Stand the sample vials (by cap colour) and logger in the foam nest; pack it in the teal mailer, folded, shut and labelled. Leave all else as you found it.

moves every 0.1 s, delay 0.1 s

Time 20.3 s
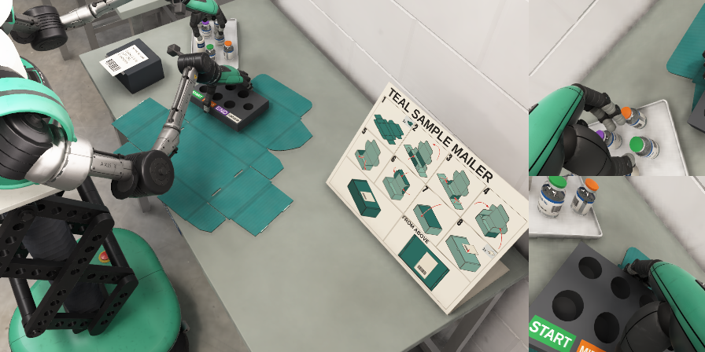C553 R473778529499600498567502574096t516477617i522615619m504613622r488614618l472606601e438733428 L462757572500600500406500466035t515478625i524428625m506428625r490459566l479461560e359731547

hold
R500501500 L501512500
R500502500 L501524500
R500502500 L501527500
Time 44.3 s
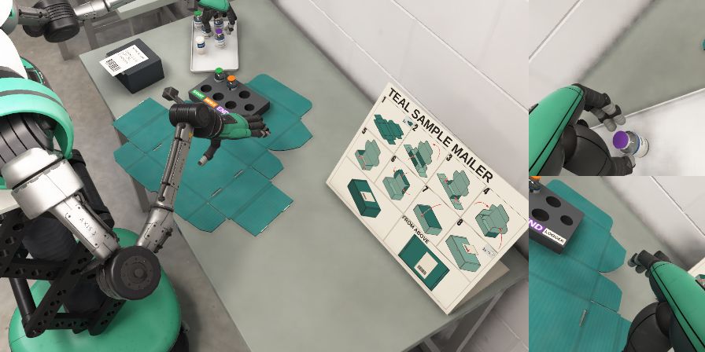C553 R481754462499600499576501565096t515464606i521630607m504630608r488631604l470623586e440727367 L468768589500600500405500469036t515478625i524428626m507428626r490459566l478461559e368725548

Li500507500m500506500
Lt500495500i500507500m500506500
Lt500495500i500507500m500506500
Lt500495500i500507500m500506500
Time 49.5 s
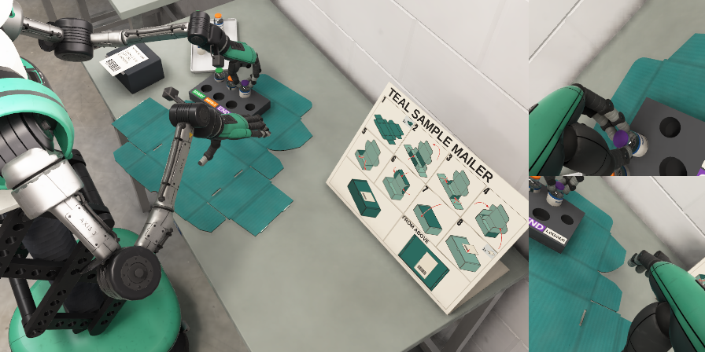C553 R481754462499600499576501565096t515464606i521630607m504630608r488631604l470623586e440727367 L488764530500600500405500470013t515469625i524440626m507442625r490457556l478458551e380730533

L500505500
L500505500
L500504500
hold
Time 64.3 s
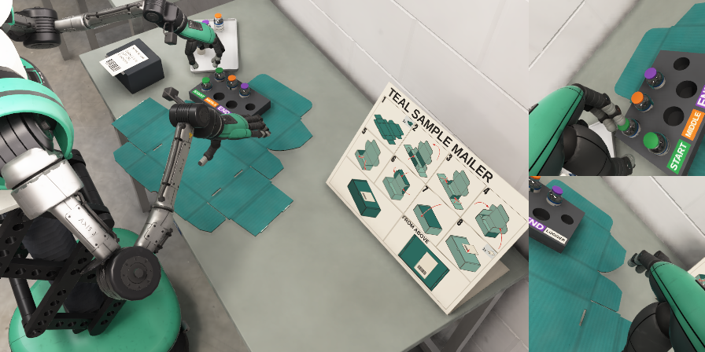C553 R481754462499600499576501565096t515464606i521630607m504630608r488631604l470623586e439727367 L461756544500600500403500475036t515479624i523428626m506428625r490460566l479461560e356731547

L496501554500510500500
L496500555500510500500
L496500554500510500500
L496501554500510500500
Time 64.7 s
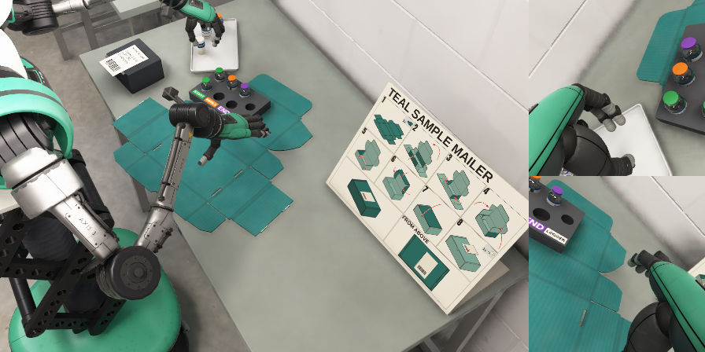C553 R481754462499600499576501565096t515464606i521630607m504630608r488631604l470623586e439727367 L460756566499600500400499490036t515479624i523428626m506428625r490460566l479461560e353725553

L496501554500510500500
L495500554500510500500
L495500554501510499500
L496500550501509499500
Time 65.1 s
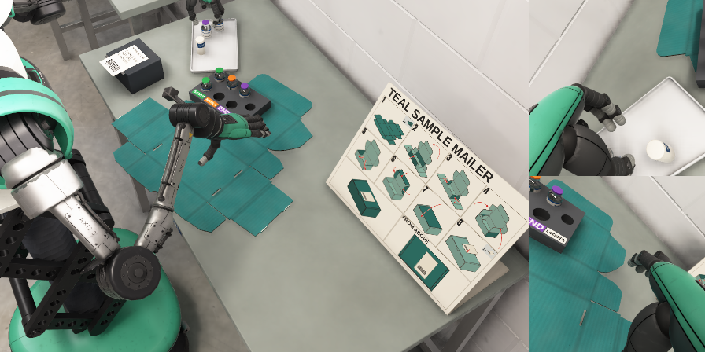C553 R481754462499600499576501565096t515464606i521630607m504630608r488631604l470623586e439727367 L458757589500600499400500506036t515479624i523428626m506428625r490460566l479461560e358719557

L498501529
L499501509
hold
hold
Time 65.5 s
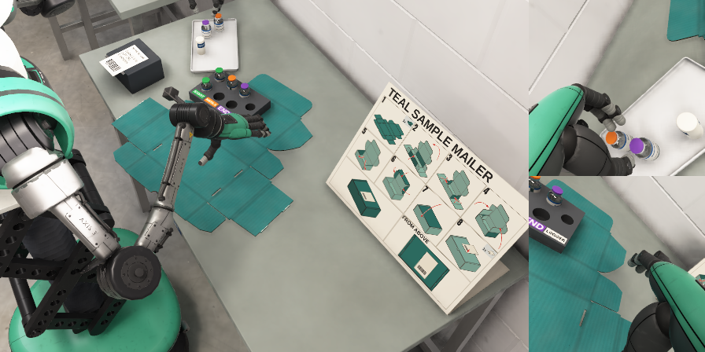C553 R481754462499600499576501565096t515464606i521630607m504630608r488631604l470623586e439727367 L458757600500600500401500512036t515479624i523428626m506428625r490460566l479461560e365713558

hold
hold
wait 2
L499512500
L499524500
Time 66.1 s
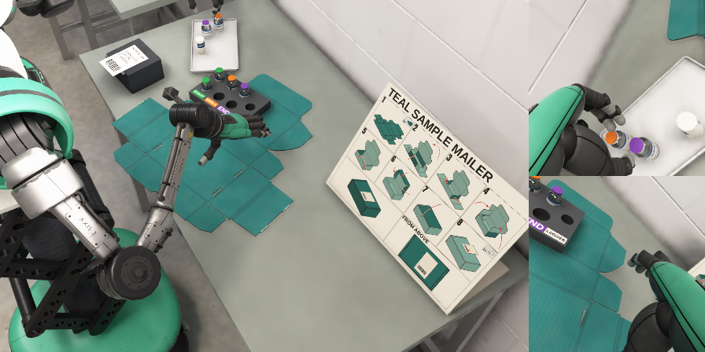C553 R481754462499600499576501565096t515464606i521630607m504630608r488631604l470623586e439727367 L458757600500600500401500512036t515479624i523428626m506428625r490460566l479461560e365713558

L499527500
L500521501
L500512500
hold
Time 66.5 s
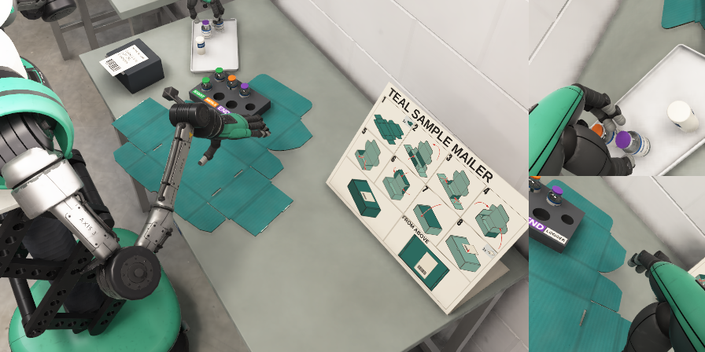C553 R481754462499600499576501565096t515464606i521630607m504630608r488631604l470623586e439727367 L458767600500600500401500512036t515479624i523428626m506428625r490460566l479461560e366715557

hold
hold
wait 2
Lt500495500i500506500m500505500
hold
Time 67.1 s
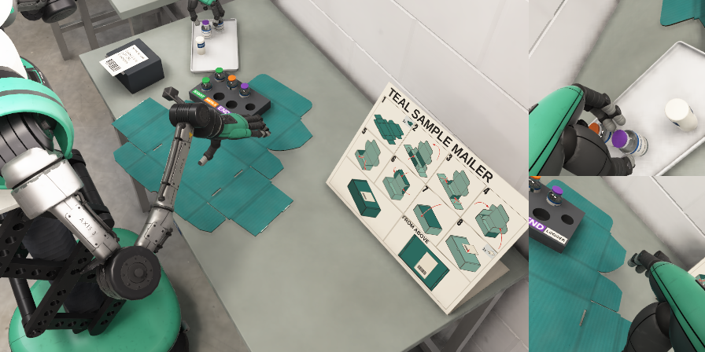C553 R481754462499600499576501565096t515464606i521630607m504630608r488631604l470623586e439727367 L458768600500600500401500512036t515479624i523428626m506428625r490460566l479461560e366716556

Lt500495500i500506500m500505500
Lt500496500i500506500m500505500
Lt500496500i500506500m500505500
Lt500496500i500507500m500505500
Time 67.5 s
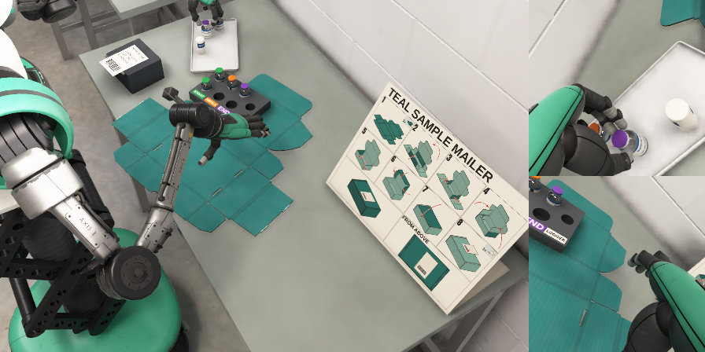C553 R481754462499600499576501565096t515464606i521630607m504630608r488631604l470623586e439727367 L458768600500600500401500512023t515473624i523435626m506434625r490460566l479461560e366716556

Lt500501500i500501499m500505500
Lt500501500m500505500
Lt500497499i500504499m500501499
Lt501492498i500506499m500502498r500500499l500500499
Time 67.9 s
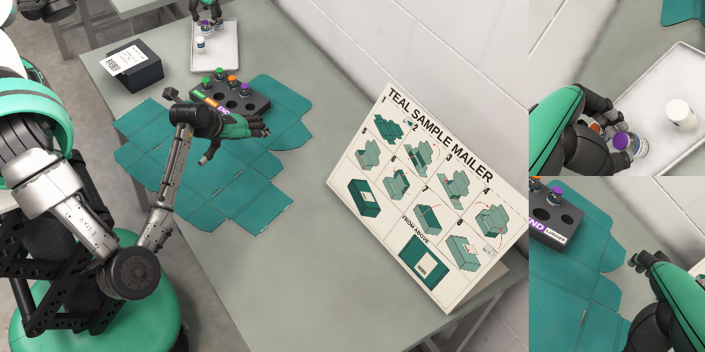C553 R481754462499600499576501565096t515464606i521630607m504630608r488631604l470623586e439727367 L458768600500600500401500512019t515473625i524439625m506440626r490460566l479461560e366716556

Lt501489498i499507499m500503498r500500497l500500497
Li499505499m500504498
Lr500500497l501500497
Lm500505498r500500497
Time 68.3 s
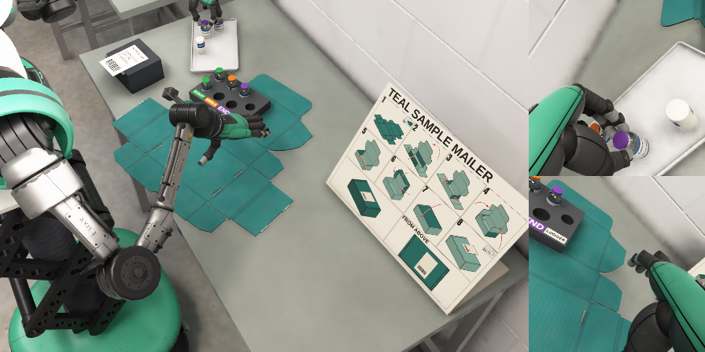C553 R481754462499600499576501565096t515464606i521630607m504630608r488631604l470623586e439727367 L458768600501600500401501512016t515471624i524442626m506439625r490460564l479461557e366716556

Ll501499498
Lt501490497i499505498r500500497l500500498
Lt501489497i499506498m500506498l500500498
L500489500t501488497r500500497l500500498
L500469500l500499498
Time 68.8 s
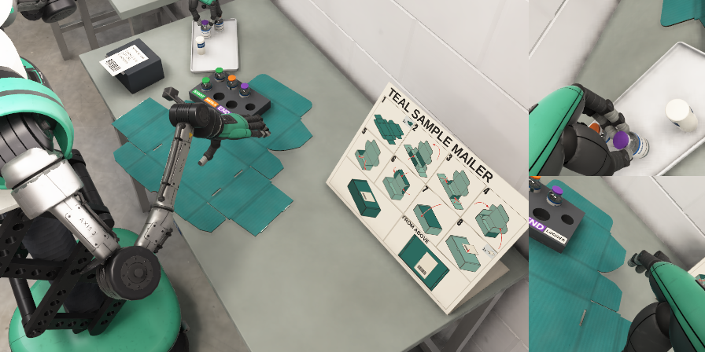C553 R481754462499600499576501565096t515464606i521630607m504630608r488631604l470623586e439727367 L458768600501600500401501512016t515471624i524442625m506439625r491460560l479461554e366716556

L501454498m499506497r499499498
L502452494l500499499
L505464482500498500500
L511482464499494500500r500499499l500499499
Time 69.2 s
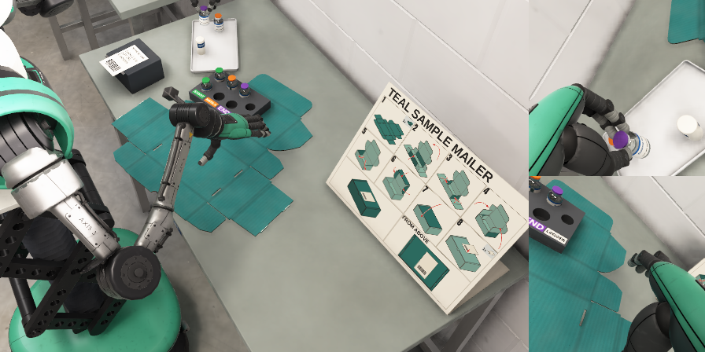C553 R481754462499600499576501565096t515464606i521630607m504630608r488631604l470623586e440727367 L458752599500600501401500512015t514471624i524442626m506440625r490459557l479460552e364713559

L514496449499492501500
L516500444500492500500
L516500444500492500500t502489497i498507498r500498499
L516500444499492500500
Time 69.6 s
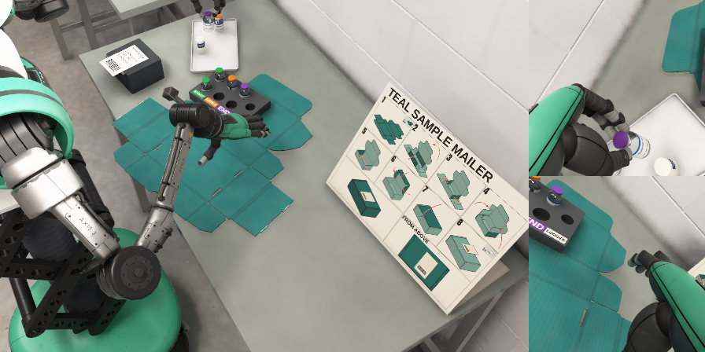C553 R481754462499600499576501565096t515464606i521630607m504630608r488631604l470623586e439727367 L463748580500600501400500501015t514471624i524442626m506440625r490459557l478459551e360718557

L515500445499492500500e506510491
L515500445499492500500t502488497i499509497m500503499
L515500445500492500500
L516500445500492500500
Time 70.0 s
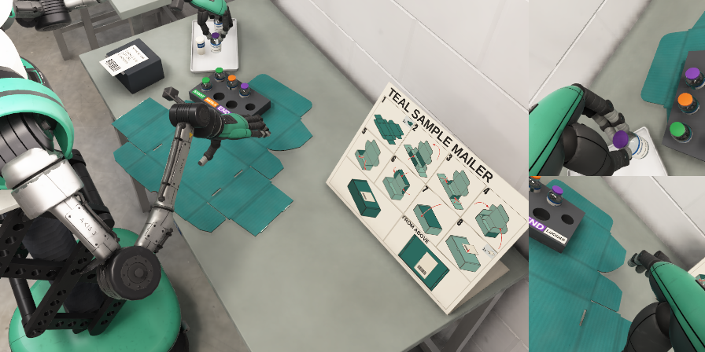C553 R481754462499600499576501565096t515464606i521630607m504630608r488631604l470623586e440727367 L469748557500600500401500489013t514470624i524441626m506442624r490457556l478459551e363722553

L515500445500492500500
L515500445500492500500
L514502448500492500500
L513506454500493500500
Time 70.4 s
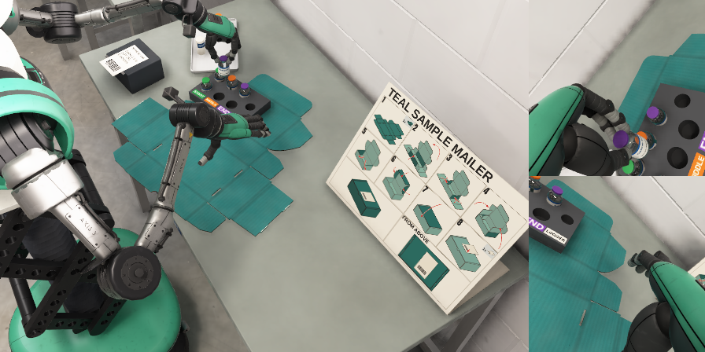C553 R481754462499600499576501565096t515464606i521630607m504630608r488631604l470623586e440727367 L475748533500600500403500477013t514470624i525442626m506442624r490457556l478459551e372727545

L509515468500496499500
L504527485
L500527497500499500500
L499514500
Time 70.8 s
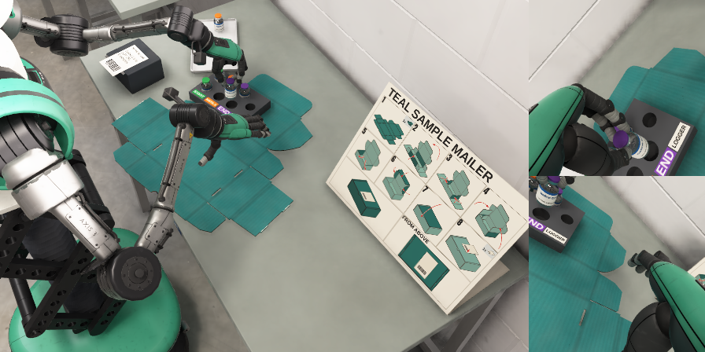C553 R481754462499600499576501565096t515464606i521630607m504630608r488631604l470623586e440727367 L479754519500600500405500470013t514470624i525442626m506442624r490457556l478459551e377730537

Lt503488497i497510497m500502500
hold
hold
hold
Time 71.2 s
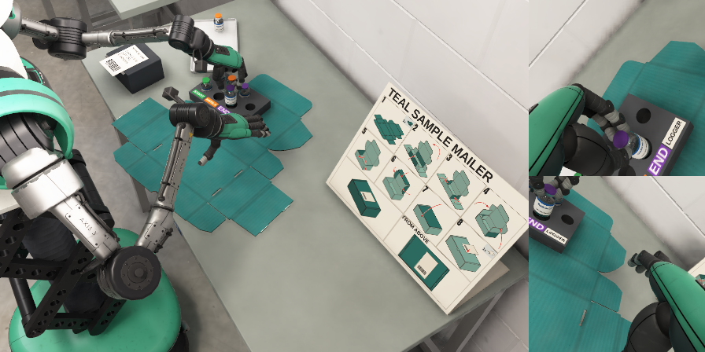C553 R481754462499600499576501565096t515464606i521630607m504630608r488631604l470623586e440727367 L479758519500600500405500469013t514470624i524442626m506442625r490457556l478459551e376731536

L500500501t503492498i498508497m500500499
L501501502
L501503502
L501504502i499508497m500501500
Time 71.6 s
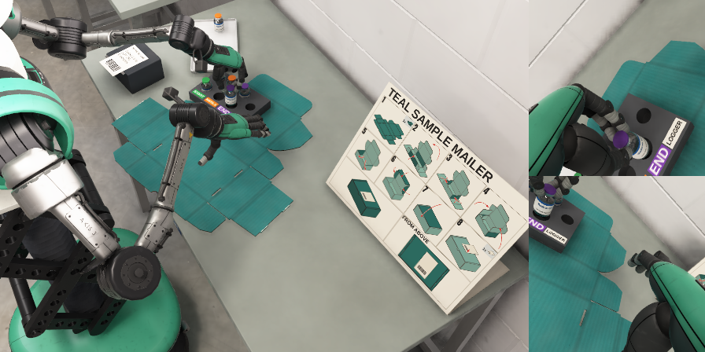C553 R481754462499600499576501565096t515464606i521630607m504630608r488631604l470623586e440727367 L479758519500600500405500469014t515470624i523441626m506442624r490457556l478459551e376731536

L501505502
L501505501
L500505500
L500505500
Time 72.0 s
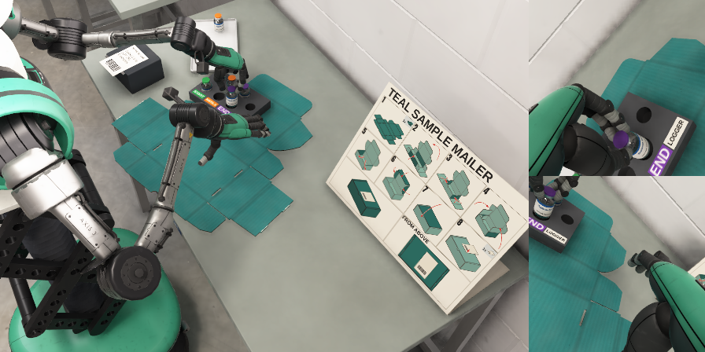C553 R481754462499600499576501565096t515464606i521630607m504630608r488631604l470623586e440727367 L480760520500600500405500470014t515470624i524442626m506442624r490457556l478459551e376731536

L500505500
L500505500
L500505500
L500506500
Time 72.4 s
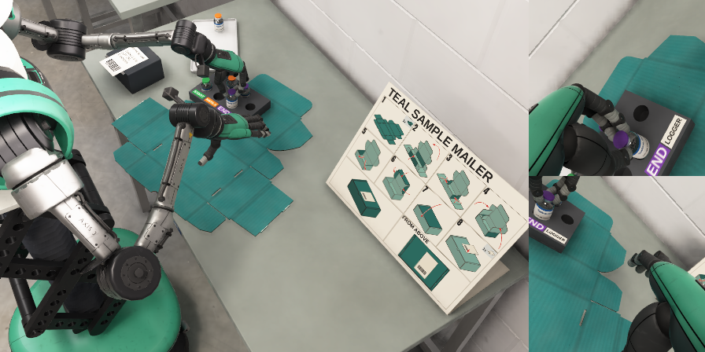C553 R481754462499600499576501565096t515464606i521630607m504630608r488631604l470623586e440727367 L480763520500600500405500469014t515470624i524442626m506442625r490457556l478459551e375732536

L500506500
L499506500
L499506500
L500506500
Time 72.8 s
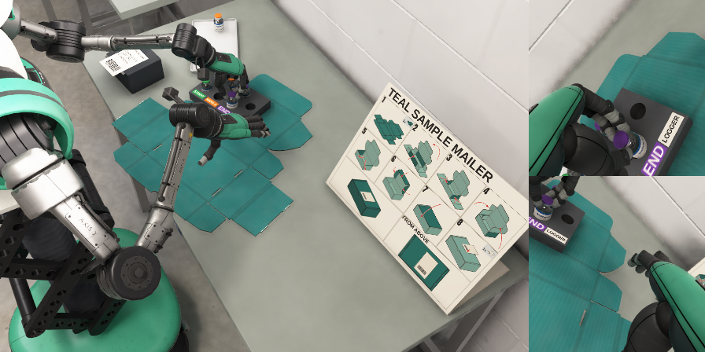C553 R481754462499600499576501565096t515464606i521630607m504630608r488631604l470623586e440727367 L480765520500600500405500470014t515471624i524442626m506442624r490457556l478459551e374733535

L500505500
hold
L500499501t502489497i498508497
hold
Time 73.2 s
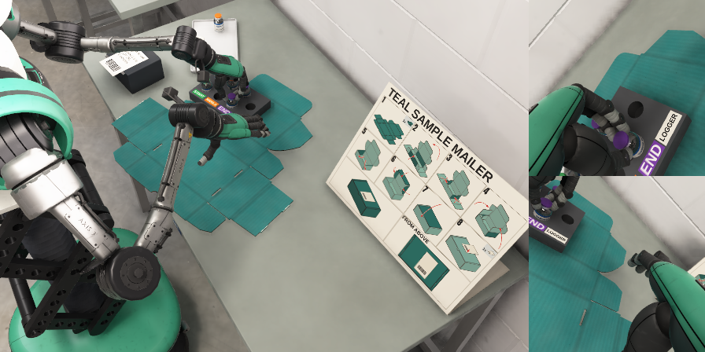C553 R480754462499600499576501565096t515464606i521630607m504630608r488631604l470623586e440727367 L480766520500600500405500469014t515471624i524442626m506443624r490457556l478459551e374733535

hold
L500500500
hold
hold
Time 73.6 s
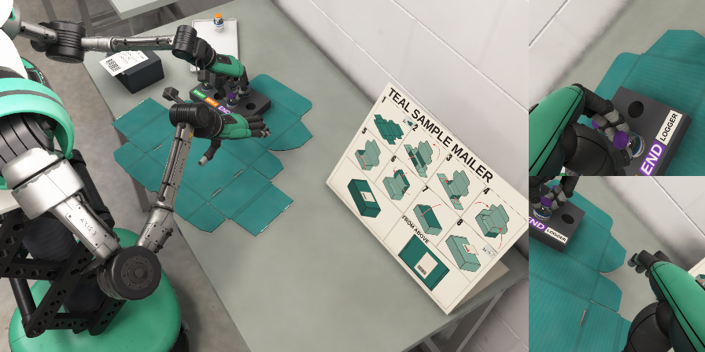C553 R481754462499600499576501565096t515464606i521630607m504630608r488631604l470623586e440727367 L480766520500600500405500469014t515471624i524442626m506442624r490457556l478459551e374733535

Lt501495499i499504499
Lt500501500i500501500
Li500499500m500499500
Lt500501500i500498500m500498500
Lt500502500i500497500m500497500
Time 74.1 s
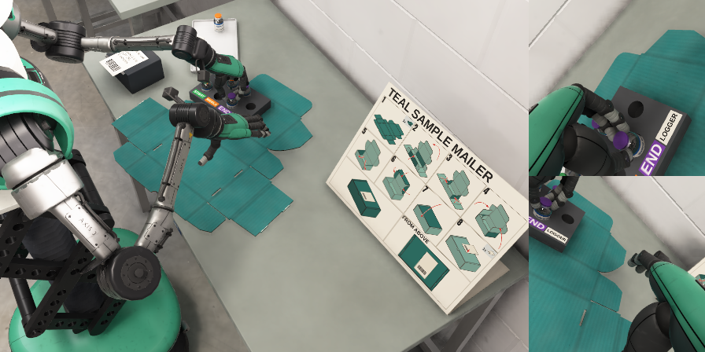C553 R481754462499600499576501565096t515464606i521630607m504630608r488631604l470623586e440727367 L480766520500600500405500469016t515472624i524441626m506442624r490457556l478459551e374733535

Lt500503500i500497500m500497500
Lt500508500i500489500m500490501r500502504l500500502
Lt500507500i500489500m500489501r500501504l500501503
Lt500504500r500502507l501502506
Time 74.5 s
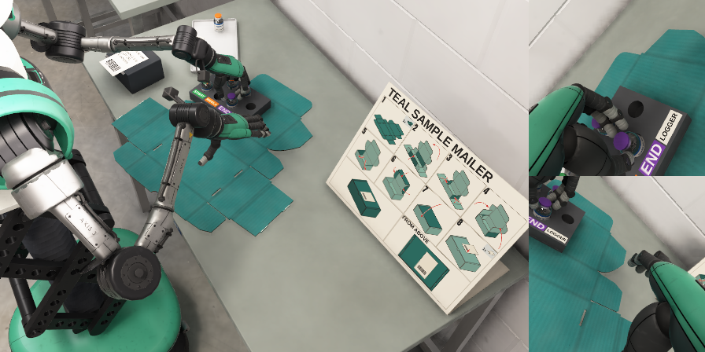C553 R481754462499600499576501565096t515464606i521630607m504630608r488631604l470623586e440727367 L480766520500600500405500469030t515478624i524433626m506434625r490458558l478459552e374733535

Lt500499500l500501503
Lr500501505
Lr500500502l500500502
Li500501500r500500502
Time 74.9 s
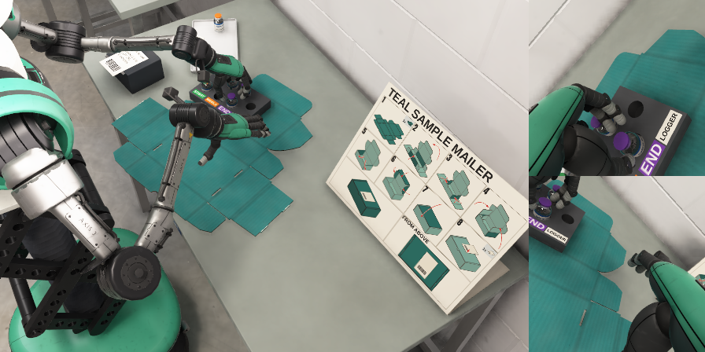C553 R481754462499600499576501565096t515464606i521630607m504630608r488631604l470623586e440727367 L480766520500600500405500469036t515479624i524427626m506429625r490460565l478460556e374733535

hold
Ll500500502
hold
L500491500
L500477500l501501501
L499471508
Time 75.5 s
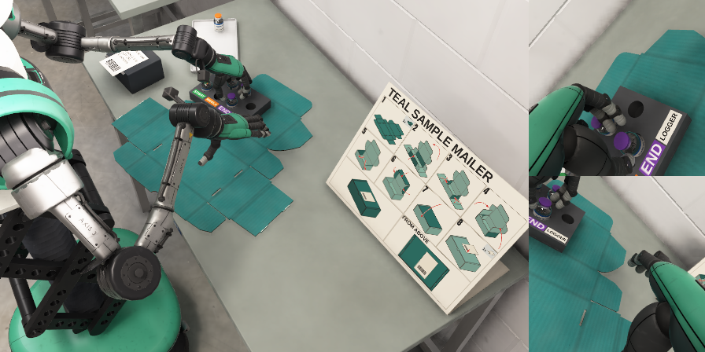C553 R481754462499600499576501565096t515464606i521630607m504630608r488631604l470623586e440727367 L480765520500600500405500469035t515478624i524428626m506429625r490460566l478460559e374733535

L496476521500498500500
L494486536500497500500
L492495547500496500500
L492500553500496500500
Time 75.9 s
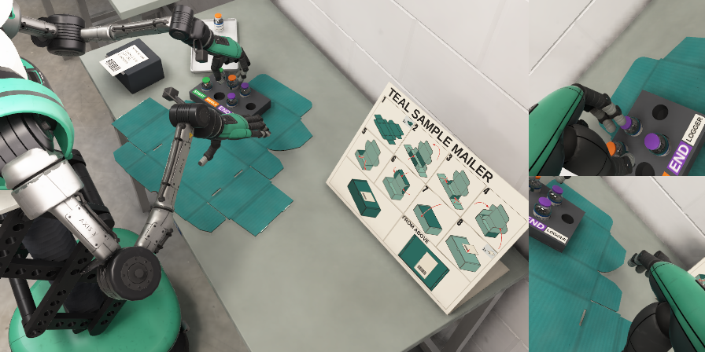C553 R481754462499600499576501565096t515464606i521630607m504630608r488631604l470623586e440727367 L478755528500600500405500467035t515478624i524428626m506429625r490460566l479461560e374730539

L492501554500496500500
L491501554500495500500
L491500554500495500500
L491500554500495500500
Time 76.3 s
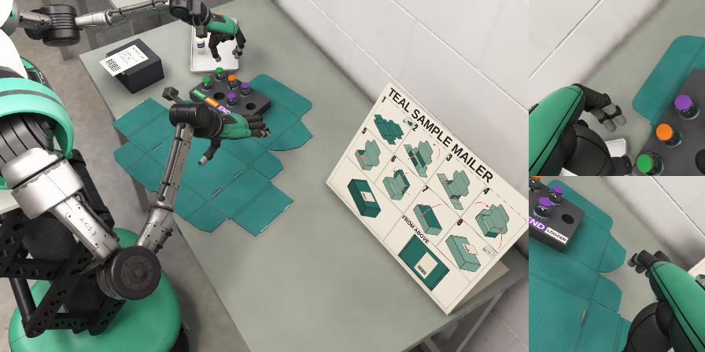C553 R481754462499600499576501565096t515464606i521630607m504630608r488631604l470623586e440727367 L475756551500600500408500461035t515478624i524428626m506429625r490460566l479461560e369727546

L491500554500495500500
L491501554500496500500
L491501554501496500500
L491500554501495500500
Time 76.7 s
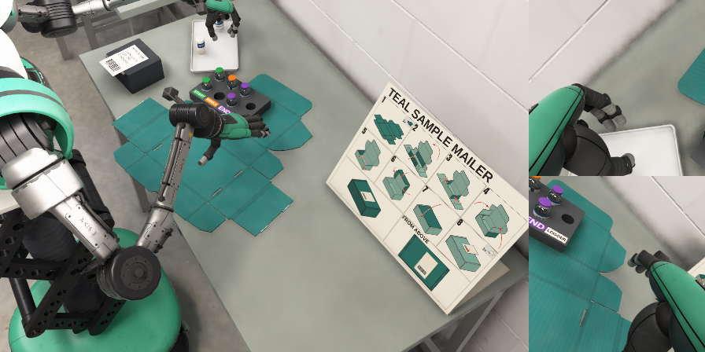C553 R481754462499600499576501565096t515464606i521630607m504630608r488631604l470623586e440727367 L472756574500600499410499456035t515478624i524428626m506429625r490460566l479461560e367723551

L491500554500495499500
L491500554500495499500
L491501554501495500500
L493500541
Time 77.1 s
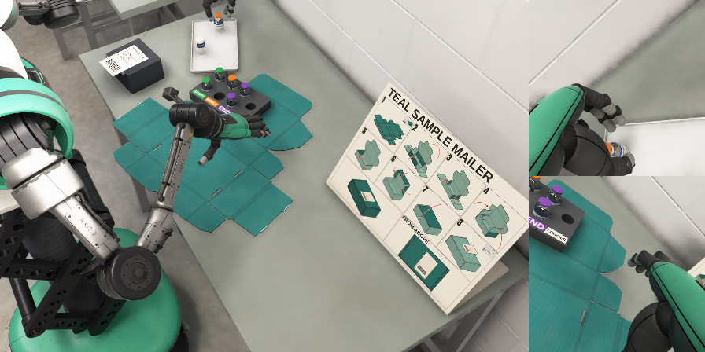C553 R481754462499600499576501565096t515464606i521630607m504630608r488631604l470623586e440727367 L468757597500600499414500450035t515478624i524428626m506429625r490460566l479461560e369718554

L497500519
L500500504501499500500
hold
hold
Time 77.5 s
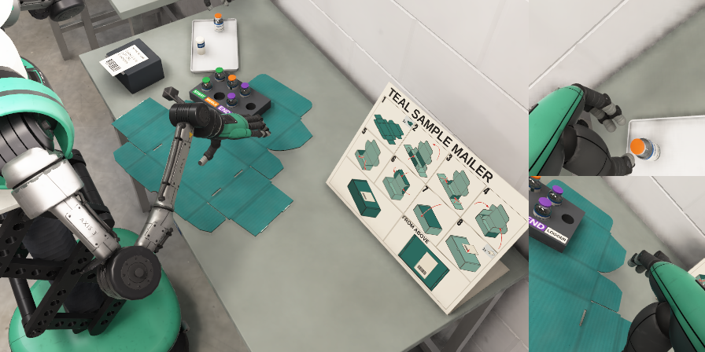C553 R481754462499600499576501565096t515464606i521630607m504630608r488631604l470623586e440727367 L467757608500600500415500447035t515478624i524428626m506429625r490460566l479461560e372714555

L499512499
L498524498
L499527498
L500521500
